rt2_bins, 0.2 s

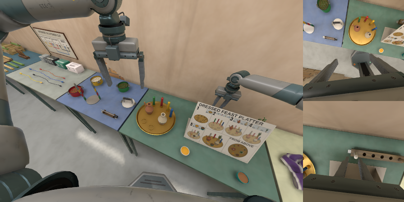R 646 -430 147, 0 0 -100, -34 -94 0, 39. L 455 146 471, 0 0 -100, 0 -100 0, 128. Base. Camera 134 6 739, 66 7 -75, 10 -99 0

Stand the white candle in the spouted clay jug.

0 129 123 124 128 129 128 178 128 128 128 128 128 128 0 128 128 128
